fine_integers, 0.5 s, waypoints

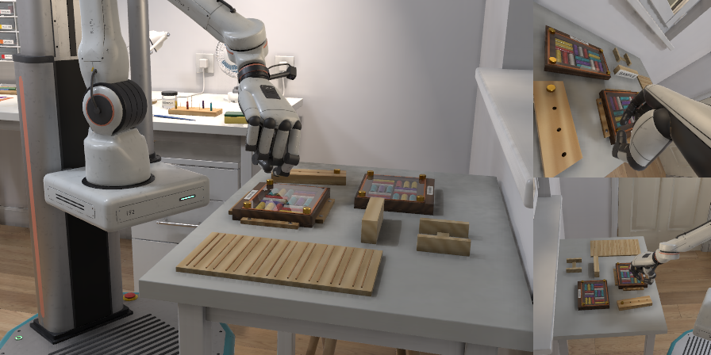R 484 87 39, -4 -13 -99, 96 -27 0, 4, tips 23 47 154, 26 82 156, 9 64 90, -14 61 80, -31 59 73. Base. Camera 1339 -788 377, -68 68 -27, 71 71 1
48367,8736,3919,24324,18465,-1651,405,2331,4745,15393,2624,8161,15579,947,6398,8963,-1401,6078,7968,-3127,5921,7270,0,0,0

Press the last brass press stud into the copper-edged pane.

49921,18079,5746,24331,18469,-1696,1073,2449,4379,15488,2504,8961,15678,848,6156,10515,-1389,5795,9110,-2981,5581,8408,-11,-4,-1
